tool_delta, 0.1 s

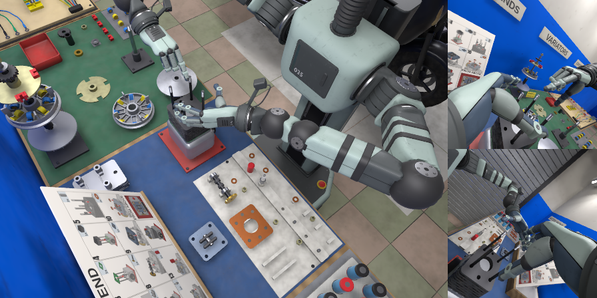R -91 593 540, 29 90 -33, 52 -44 -73, 60, tips 13 -11 103, 13 87 105, 6 37 63, -8 34 56. L -43 608 476, -58 18 79, 81 0 59, 81, tips 13 18 99, 18 -94 102, 3 -98 101, -11 -98 98. Base. Camera 880, 3 88 48, 100 -4 0

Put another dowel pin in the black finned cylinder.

R500500500500500500501t500500500i500502500m500500500r500500499 L500500498t500500500i500498498m500500500r500501501 B500500500
